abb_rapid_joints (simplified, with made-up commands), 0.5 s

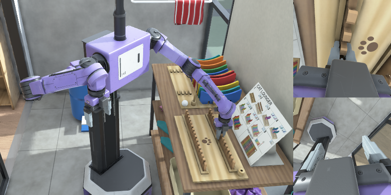R joints 78 101 130 122 -12 -147 85, 328 -429 419, 0 0 -100, 0 -100 0, 94. L joints 62 19 110 45 -88 -94 8, 630 206 50, 0 0 -100, -70 -71 0, 16. Torso joints 830. Base. Camera 1085 -1085 1244, -50 64 -59, 77 63 4
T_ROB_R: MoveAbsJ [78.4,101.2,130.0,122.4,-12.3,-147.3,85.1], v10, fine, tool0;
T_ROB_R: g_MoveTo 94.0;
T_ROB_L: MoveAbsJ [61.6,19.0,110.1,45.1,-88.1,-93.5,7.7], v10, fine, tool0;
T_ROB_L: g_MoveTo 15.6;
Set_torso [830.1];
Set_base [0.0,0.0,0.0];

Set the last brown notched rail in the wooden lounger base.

T_ROB_R: MoveAbsJ [78.4,101.3,130.0,122.4,-12.2,-147.3,85.1], v10, fine, tool0;
T_ROB_L: MoveAbsJ [61.4,19.0,109.9,45.2,-88.3,-93.2,7.7], v10, fine, tool0;
T_ROB_L: g_MoveTo 28.8;
